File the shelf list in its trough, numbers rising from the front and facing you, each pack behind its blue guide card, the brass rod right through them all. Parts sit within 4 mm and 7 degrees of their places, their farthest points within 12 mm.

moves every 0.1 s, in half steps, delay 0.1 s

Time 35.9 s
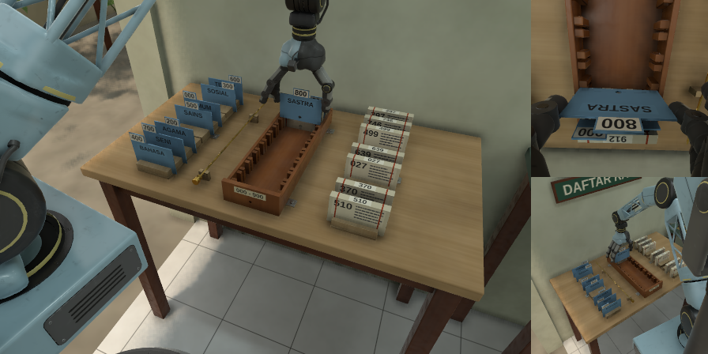C540 R521624481499600500409499541121t500425676i530601673m500570678r470601673e483489393

R500532500
R500532500
R500528500
R500522500t500503501i500499500m500494501r500499500
R500514500t500501500m500498500
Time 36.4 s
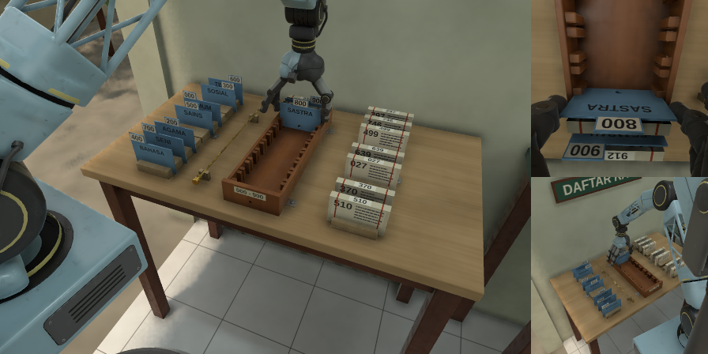C540 R521631481499600500409499541121t500426676i530601673m500570678r470601673e485493396

R499508499t500499500i500501500m500501500r500501500
R499504499i500501500r500501500
Rm500501500
Rm500501500
Rt500497500m500503500
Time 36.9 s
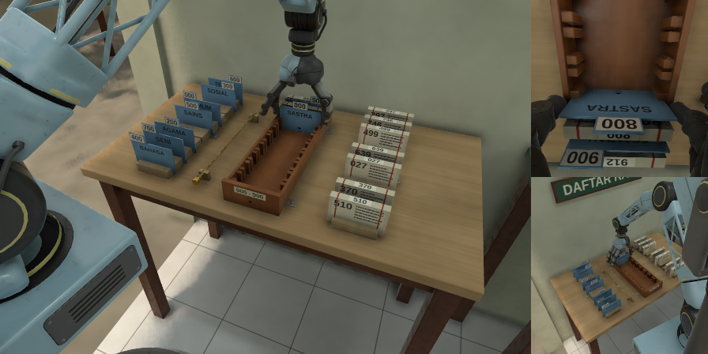C540 R521633481499600500409499541124t500424676i530601673m500572678r470601673e485494396

Rt500494500i500508495m500507500r500507496
Rt500493500i500515490m500508500r500515490
R500488500i500516489r500516489
R500470500t500498500i500514490r500515489
R503442500i500510493r500510492
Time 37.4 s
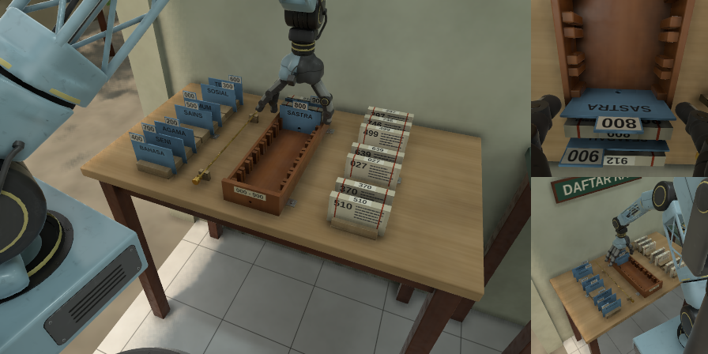C540 R521632481499600500409499541140t500417676i530615664m500580678r470615664e485493396

R504418499i500507495r500507495
R520412494
R539420488i500501499
R569446481i500501499
R590470476
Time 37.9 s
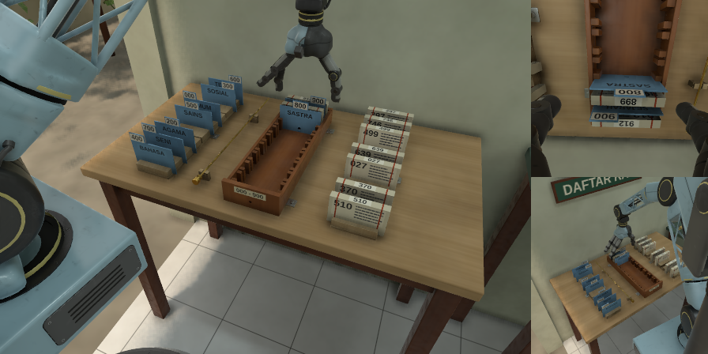C540 R526613480500600501409499541140t500417676i530623659m500580678r470624657e483486390

R606494472
R609506472
R607514470499500499500r500500499
R607514470
R607518470r500501499
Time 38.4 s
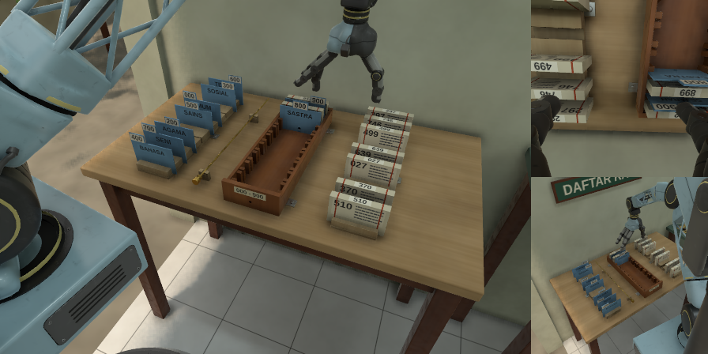C540 R553612473499600500409499541140t500417676i530623659m500580678r470623658e493493386

R606520469
R594526475
R579530479
R556532485500498497500
R531530491
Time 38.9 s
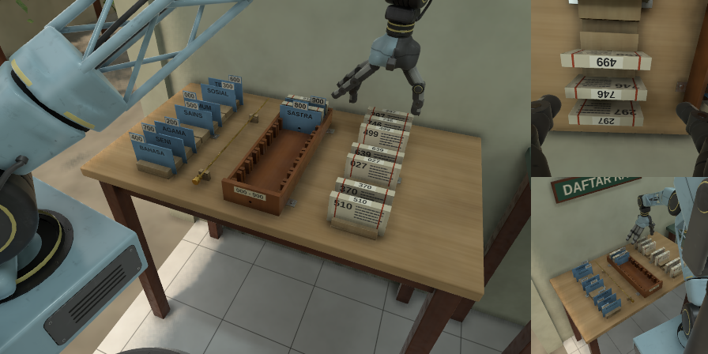C540 R576618466499600500409499541140t500417676i530623659m500580678r470625657e505507385

R513522496
hold
hold
hold
R499514501
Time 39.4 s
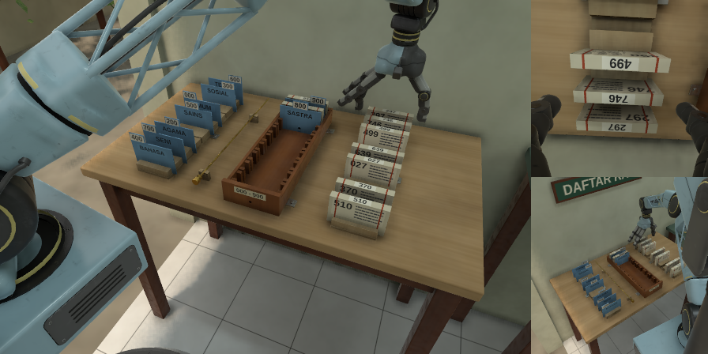C540 R579622466500600500408500540140t500417676i530623659m500580678r470625657e507511386

R500530503
R500544500
R500544500t500502500m500498500
R499536499t500505500m500495500
R499526501t500508500m500492500
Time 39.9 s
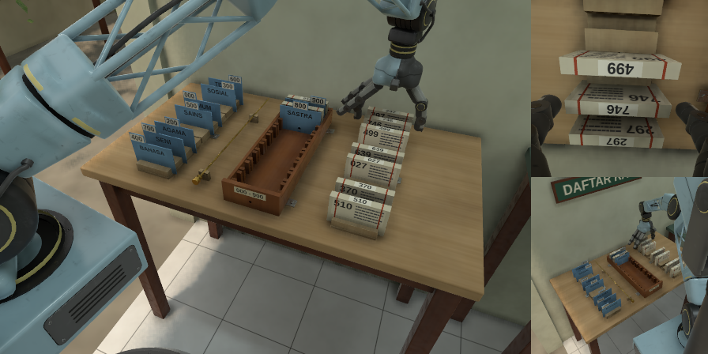C540 R579630466500600500408500540138t500418676i530623659m500579678r470625657e508514387

R500514500t500510500m500495500
Rm500495500
Rt500495500m500499500
Rt500497501i500501499m500494501r500498502
Rt500502502i500497502m500488502r500493506
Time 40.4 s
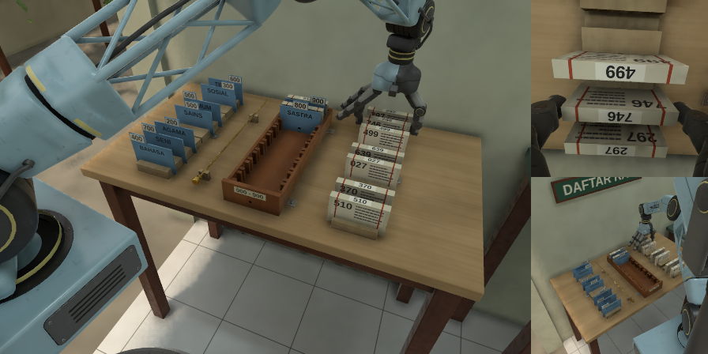C540 R579633466500600500408500540124t500426676i530623659m500573678r470625657e509516387

Rt500511501i500493506m500481501r500493506
Ri500491507m500484501r500492506
R500488500t500511501i500493505m500484501r500492506
R500468500i500494504r500492506
R497438500i500494504r500492505
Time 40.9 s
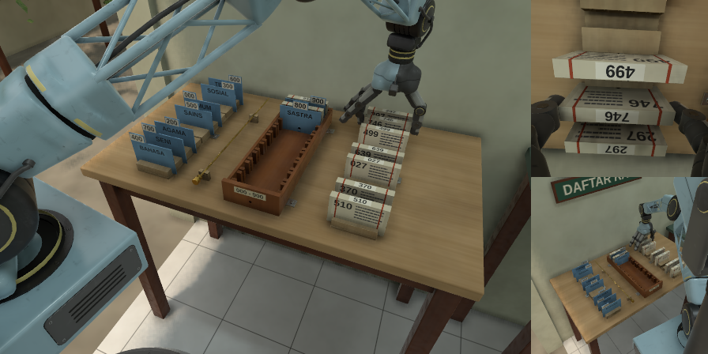C540 R579632466500600500408500540119t500425676i530611668m500567679r470614665e509516387

R494410500i500493504m500484500r500492505
R479398504r500492505
R456404508i500495503r500492505
R428424514i500495503r500492505
R408442517500500503500
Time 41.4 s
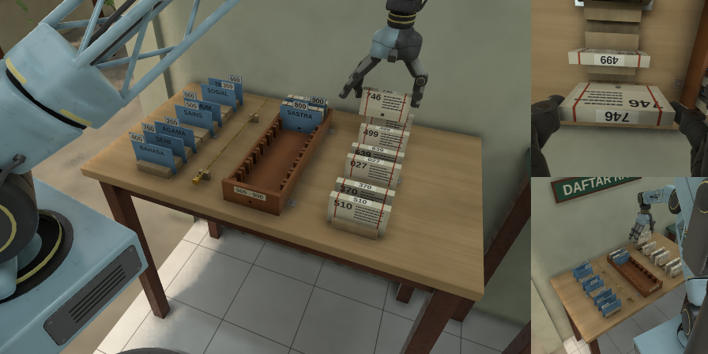C540 R573610467500600500408500540119t500425676i530603673m500567678r470602673e503504384

R393458521
R387470521
R386476520
R384480518
R386484520
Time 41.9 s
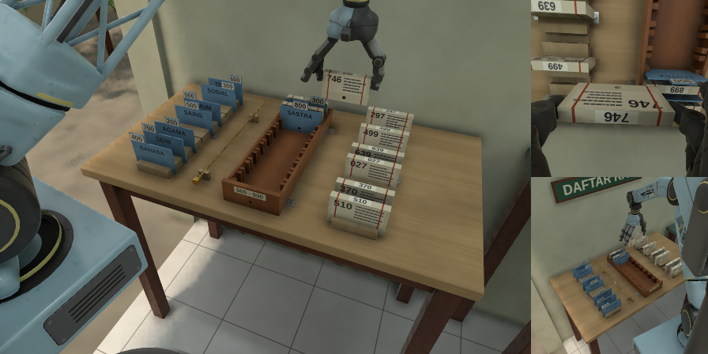C540 R546601472500600500408500540118t500425676i530600675m500567678r470598676e490487383

R386492520
R398512518
R415540515
R444566509
R470580505
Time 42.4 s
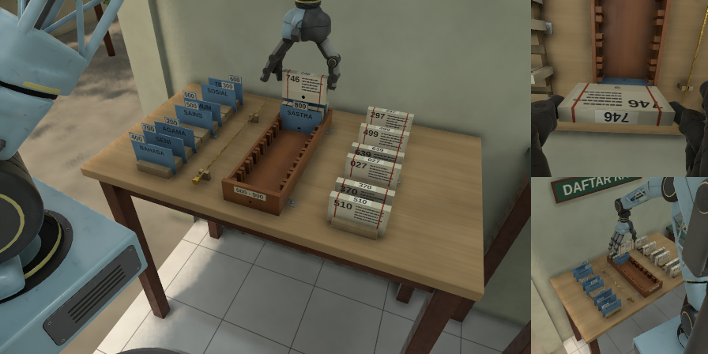C540 R521605476500600500408500540118t500425676i530600675m500567678r470598676e478478385

R490572502501500501500
R499556501
R500532500
hold
hold
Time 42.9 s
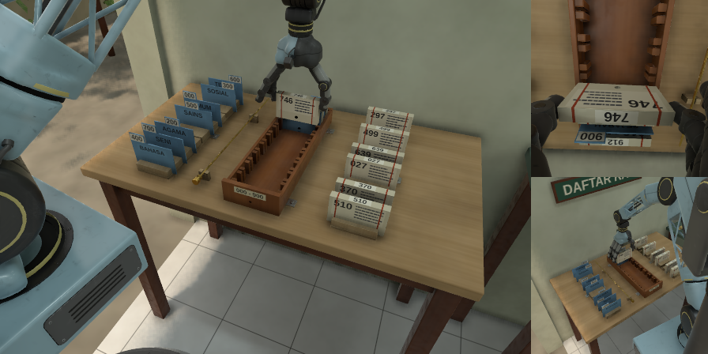C540 R518620476499600500409499540118t500425676i530600675m500566678r470598676e481484389

hold
hold
R500504500
R499510501
R499512501
R500510500
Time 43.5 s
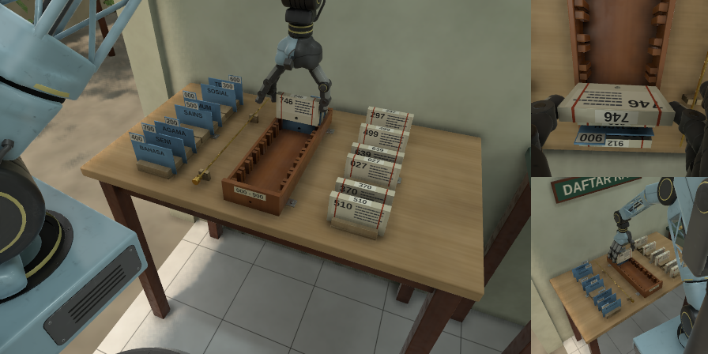C540 R518620476499600500409499540118t500425676i530600675m500566678r470598676e481484390

R500510500
R500516500
R500522500
R499528499
R499530499
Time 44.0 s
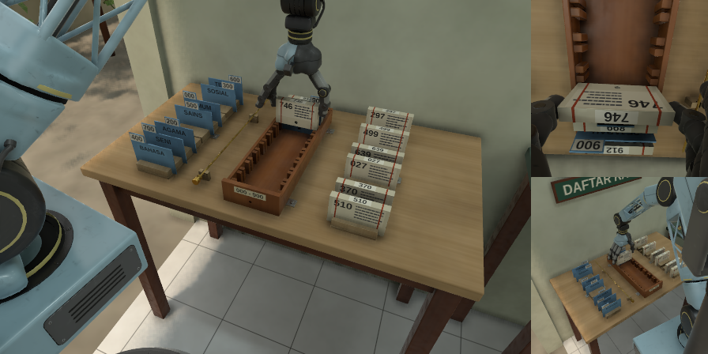C540 R518624477499600500409499540118t500425676i530600675m500566678r470598676e482486391

R500532500
R501528499
R501522499t500508501m500489501
R500514500t500503500m500496500
R500508500t500499500m500501500
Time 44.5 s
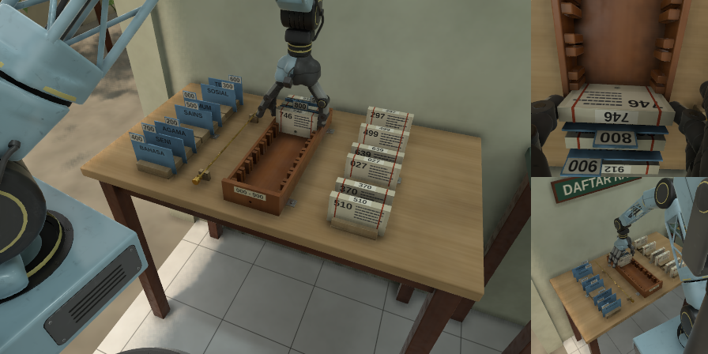C540 R518632476499600500409499540118t500425676i530600675m500567678r470598676e484490393

hold
Rt500499500
Rt500499500m500500501
Rt500497501m500502500
Rt500493501i500508495m500508500r500509495
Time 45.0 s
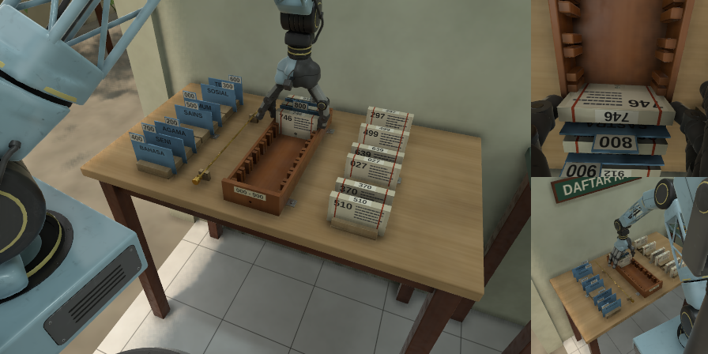C540 R518633476499600500409499540123t500423676i530600675m500569678r470598676e484490394

Rt500491500i500514491m500511499r500515491
R500488500t500494500i500515490m500509500r500519487
R497468500i500515490r500517488
R483444495t500500499i500512491r500512491
R463426489t500501500i500509493r500508494
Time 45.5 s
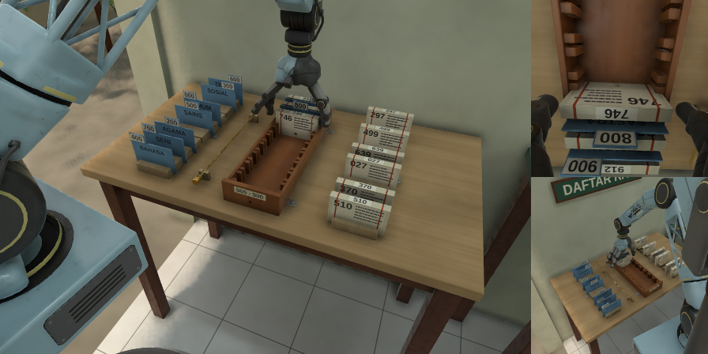C540 R518630476499600500409499540143t500414676i530615665m500580678r470616664e484489393

R436430482t500502500
R413446477t500503500i500502498r500502498
R398470473
R394482472
R392488470i500503498
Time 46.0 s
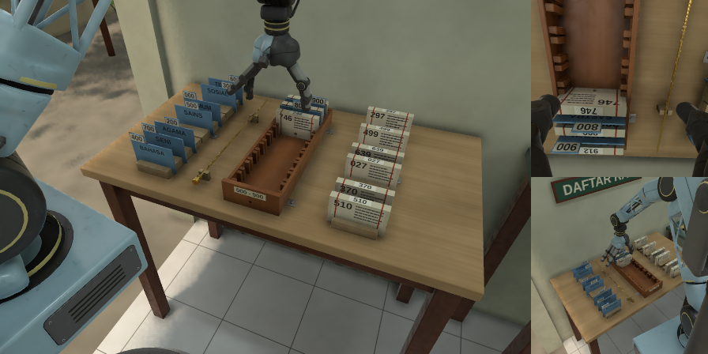C540 R501616472499600501409499540141t500417676i530623659m500581678r470624657e472475386

R392490470
R392490470i500502498
R392490470
R392490470
R391490472
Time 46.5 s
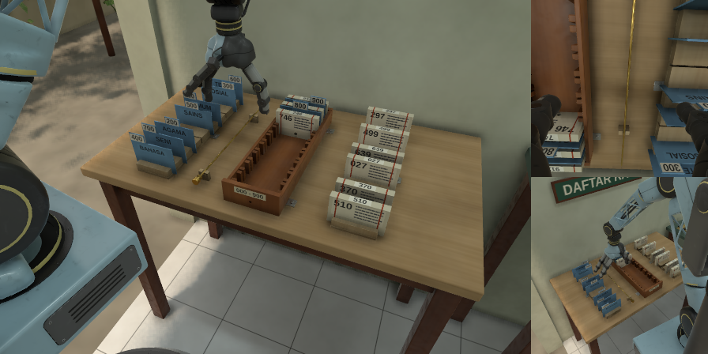C540 R474613464500600501409499540140t500417676i530625657m500581678r470625657e458465381

R394490472
R392490470
R392492470
R392494470
R403504473
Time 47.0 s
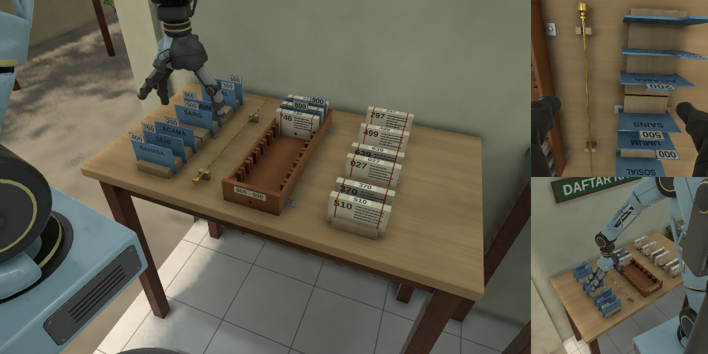C540 R447611456500600501409499540140t500417676i530625657m500580678r470625657e444457377

R418512478
R442520485
R467524490
R487520496500500500500
hold
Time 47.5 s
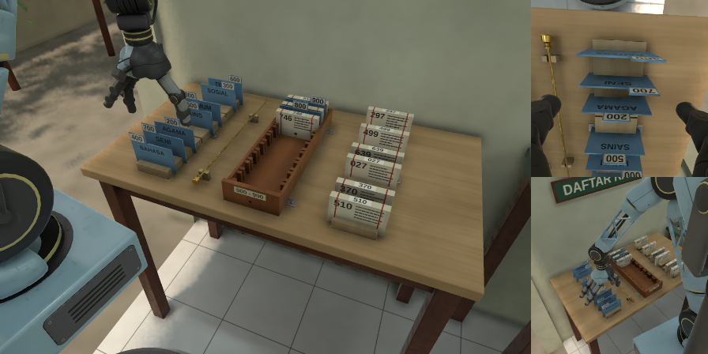C540 R428614451500600500409500540140t500417676i530625657m500581678r470625657e436456378

hold
hold
R501514499
R501530499
R501546499
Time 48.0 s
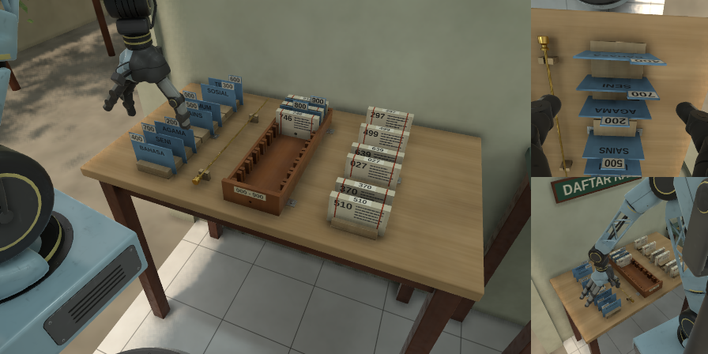C540 R428616451500600500409500541140t500417676i530625657m500581678r470625657e436457379

R501552499
R501554499
R500550500t500501500m500499500
R500540500500500500500t500505500m500496500
R500528500t500508500m500492500
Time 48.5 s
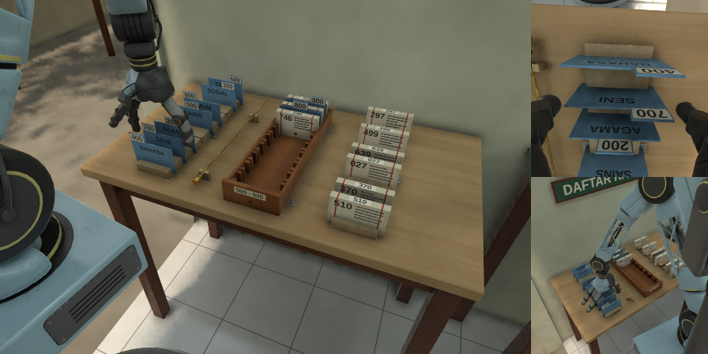C540 R428629451500600500409500540140t500417676i530625657m500580678r470625657e438462389

R500514500t500510500m500490500
Rt500500501i500499501m500498500r500499501
Rt500502500i500493506m500494501r500494505
Rt500502500r500493506
Rt500505500i500493506m500494501r500492506
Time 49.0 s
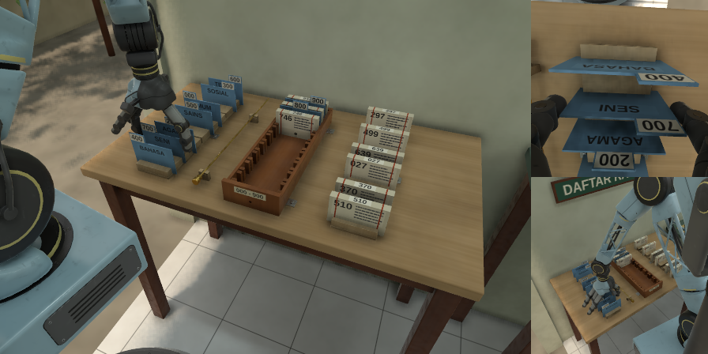C540 R428633451500600500409500540126t500423677i530623658m500572679r470623658e439465392

Rt500505500i500492506m500494500r500492506
Ri500492506m500493500r500492506
R500488500i500492506r500492505
R500468500t500505501i500493505m500492501r500492505
R500438500i500495503r500493504
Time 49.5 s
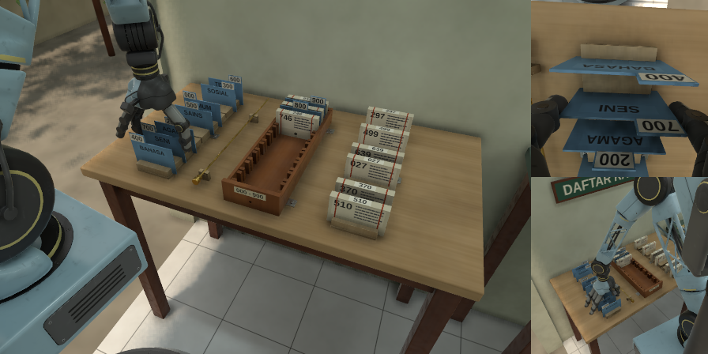C540 R428632451500600500409500541121t500426676i530612668m500570678r470611668e439464392

R500408500i500499501r500492504
R511392503i500499500
R527392504
R554410511i500500499
R581436517i500497501r500499501
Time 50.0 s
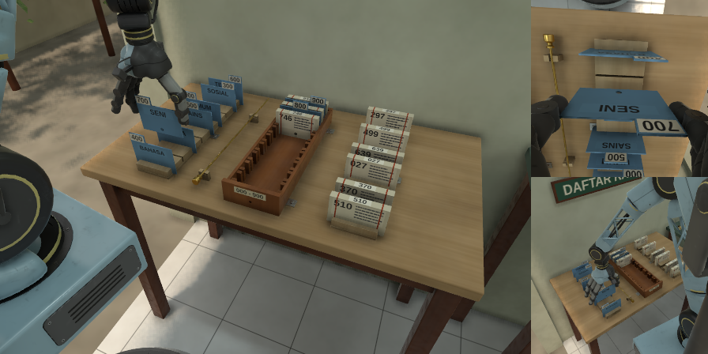C540 R430611451500600501409500540121t500426676i530606671m500570678r470601673e436455375

R604466523i500495503
R615488525i500494503
R619498527
R619502527
R618504525
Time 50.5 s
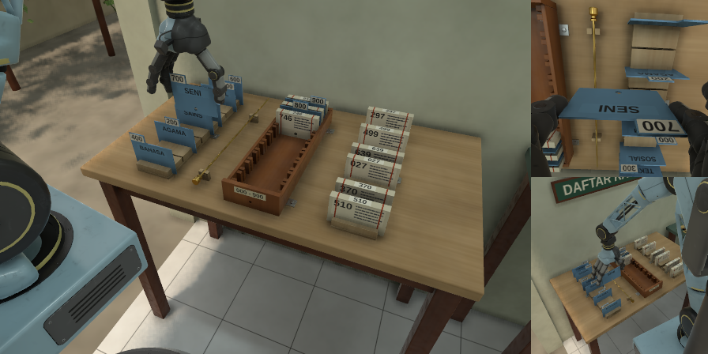C540 R455602457499600500409499540121t500426676i530601673m500570678r470600674e445455371

R618504525
R618502525
R618502525
R615504526
R615506526
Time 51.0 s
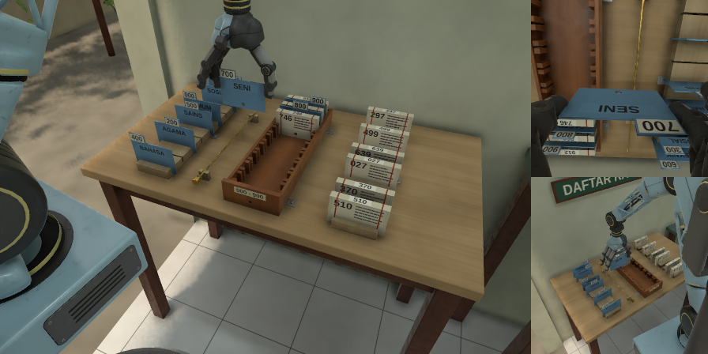C540 R485602464499600500408499540121t500426676i530600673m500570678r470600674e459463376

R613516524
R606530523
R587550520501500501500
R558566515
R533568507501500499500
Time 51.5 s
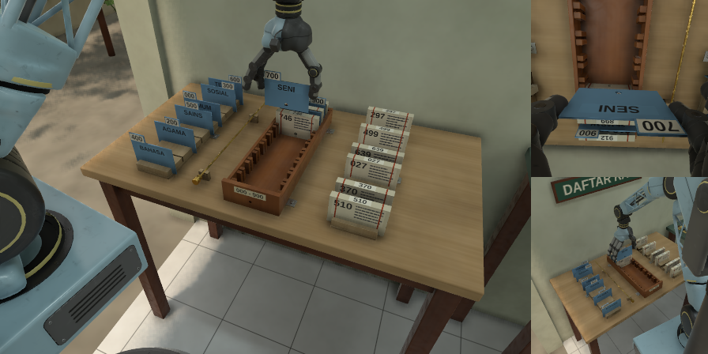C540 R512608470498600500408498540121t500426676i530600673m500570678r470600674e475474382

R513554501
R500532500
R497514500
hold
hold
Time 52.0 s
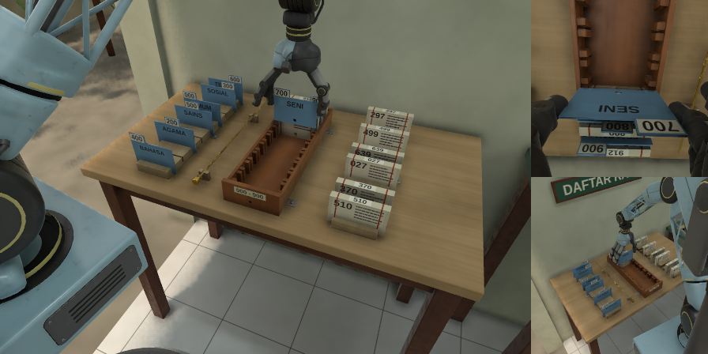C540 R516620471499600500409499540121t500426676i530600673m500570678r470600674e480481387

hold
R500506500
R500510500
R500512500
R500510500
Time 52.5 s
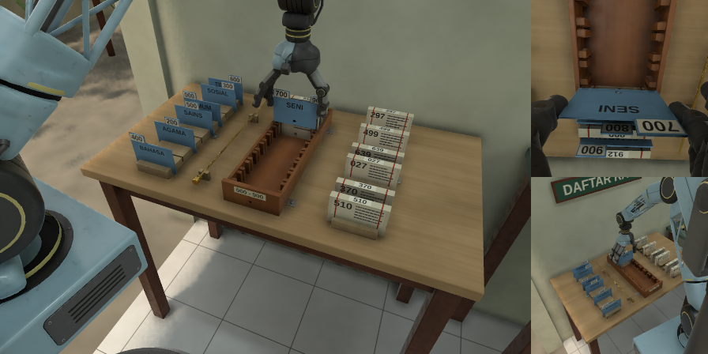C540 R516621471499600500408499540121t500426676i530600673m500570678r470600674e480481387

R500512500
R500516500
R500522500
R500528500
R500532500
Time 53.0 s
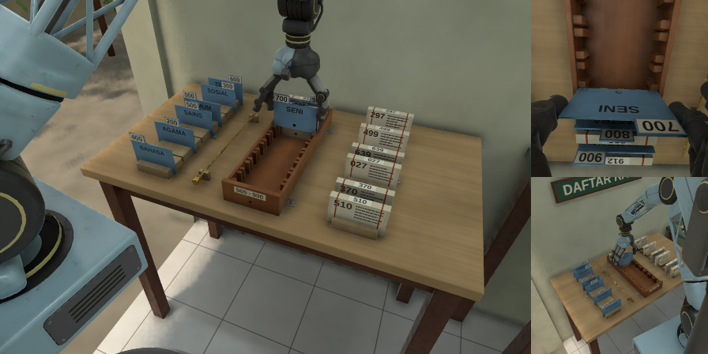C540 R516625471499600500408499540121t500426676i530600673m500570678r470600674e481483388

R500532500
R500528500
R500522500t500504501m500495501
R500514500t500501500m500498500
R500508500t500499500m500501500
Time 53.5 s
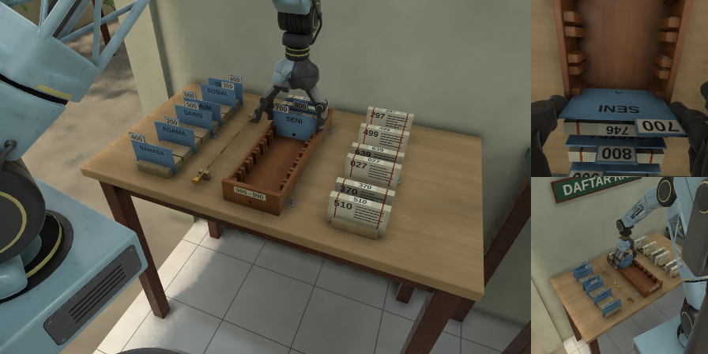C540 R516632471499600500409499540121t500426676i530600673m500570678r470600674e483487391

R500504500
Rt500499500m500501500
Rt500499500m500501500
Rt500497501m500503500
Rt500496501m500503500
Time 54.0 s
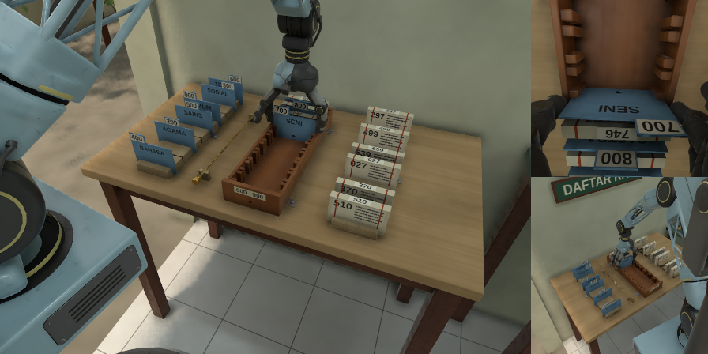C540 R516633471499600500409499540125t500424676i530600673m500572678r470600674e483487391

Rt500495500i500509495m500505500r500509495
R500488500t500495500i500517490m500506500r500516490
R500468500t500496499i500519488r500516490
R500436500t500498499i500514490m500503500r500515490
R501408499i500508493r500511492
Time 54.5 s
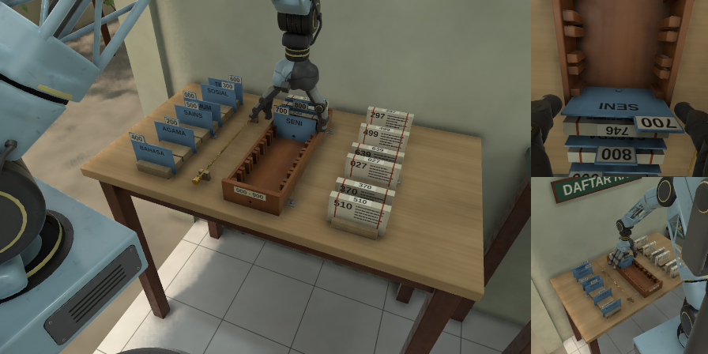C540 R516631471499600500408499540138t500418677i530615665m500579678r470613666e483486390

R501392499i500505495r500507494
R503388497
R517404486r500502498
R536426468r500505496
R559462451i500501500
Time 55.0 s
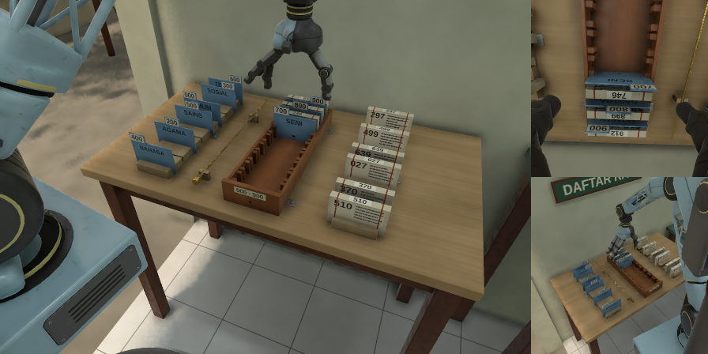C540 R518606470499600501408499540140t500417676i530624657m500580678r470621660e476475381

R577494438r500503497
R587520431499500499500
R590532428
R587536428
R587538428
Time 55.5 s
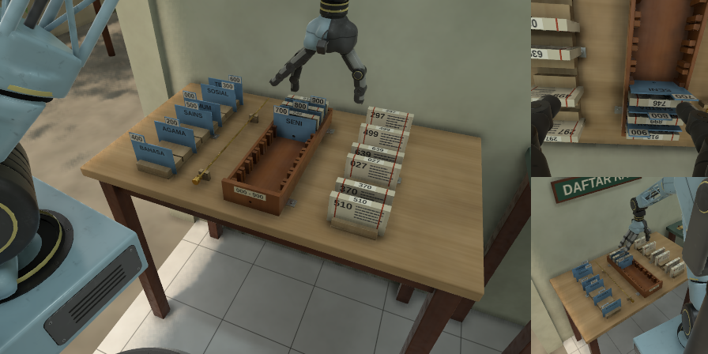C540 R536604455499600500408499540140t500417676i530625657m500580678r470625657e482474372

R587538428
R584540431
R576542437
R564546445
R545544463
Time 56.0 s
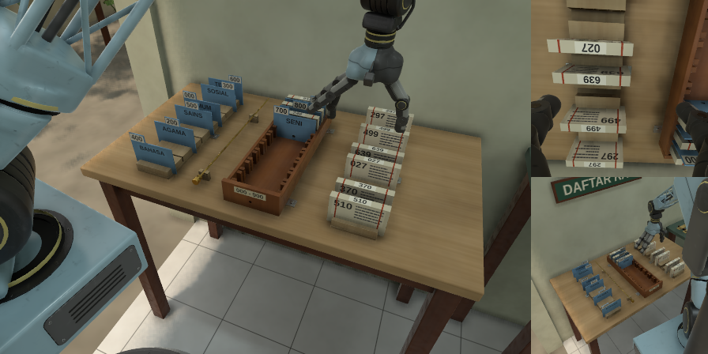C540 R558614438499600500408499540140t500417676i530625657m500580678r470625657e494481366

R527538478
R510524493
R503512497
hold
hold
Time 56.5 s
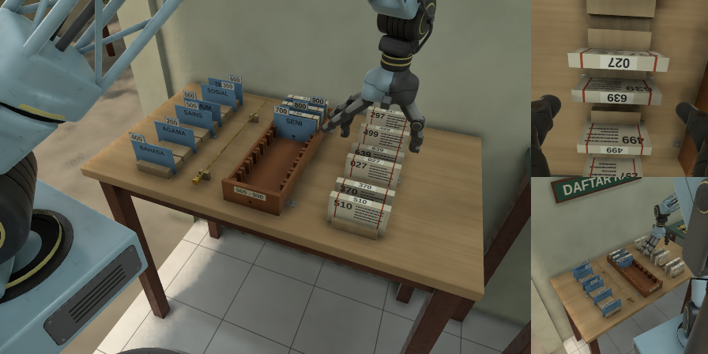C540 R564622432499600500408499540140t500417676i530625657m500580678r470625657e499486364

hold
R500512500
R500528500
R500542500
R500544500t500502500m500499500
R499538499t500505500m500495500
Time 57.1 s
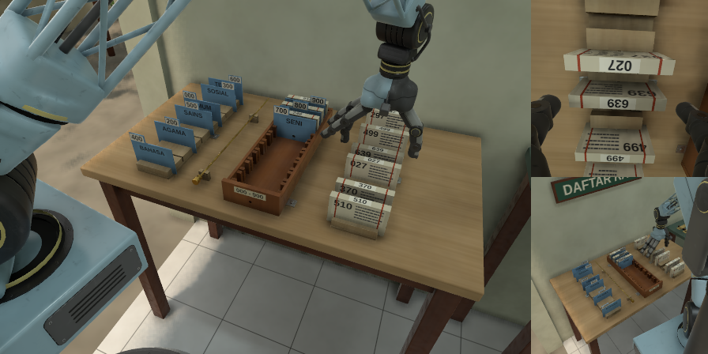C540 R564627432500600500408500540140t500417676i530625657m500580678r470625657e501488365

R500526500t500509500m500492500
R500512500t500510500m500490500
Rt500501501m500497501r500499501
Rt500502501i500497503m500494501r500494505
Rt500506502i500493506m500488502r500493506
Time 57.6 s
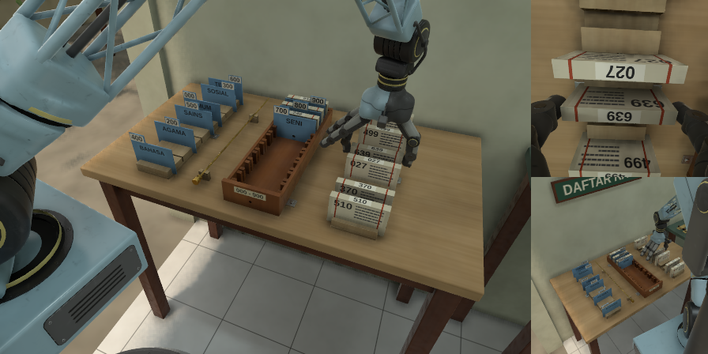C540 R564633432500600500408500540123t500425676i530625657m500572678r470625657e503491367

Rt500510501i500492506m500485501r500493506
Rt500511501i500492506m500486501r500492506
Ri500492506m500486501r500492506
R500488500t500510501i500492505m500485501r500492506
R500470500i500492505r500492505
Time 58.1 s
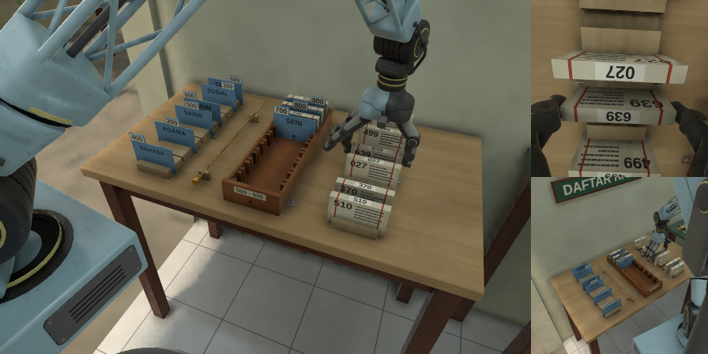C540 R564633432500600500408500540119t500427677i530614665m500569679r470614666e503491367

R492446506i500492505r500492505
R478426514i500492505r500492505
R454428530i500492505r500492504
R428444548i500493504
R410466560
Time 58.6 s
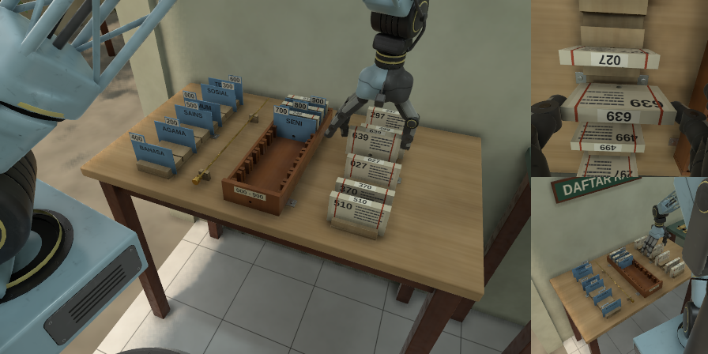C540 R560620435500600501408500540119t500427677i530602673m500569679r470602673e497483365

R405478566r500496502
R403486565
R403490565500500503500
R403492568
R402494566
